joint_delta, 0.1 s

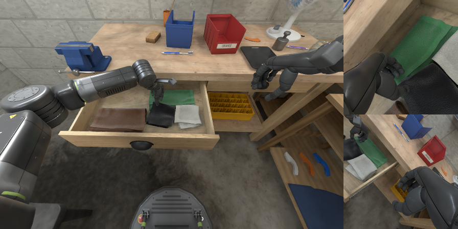R joints 134 77 -102 126 -89 73 -146, 424 -274 1003, 0 1 -100, 95 31 0, 35, tips 15 22 124, 21 72 125, 4 72 125, -12 72 121, -28 75 109. L joints 87 26 -87 85 60 -69 50, 584 66 782, -18 4 -98, -96 23 18, 30, tips 15 -25 124, 21 -69 125, 4 -69 125, -12 -70 121, -27 -72 110. Torso joints 195. Base. Head 0 46. Camera 145 -1 1269, 59 0 -81, 0 -100 0

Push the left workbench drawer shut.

Rt500500500i500500500m500500500r500500500l500500500 L500515500537460509536499t500500500i500499500m500500500r500500500l500500500 B500500500 E499500
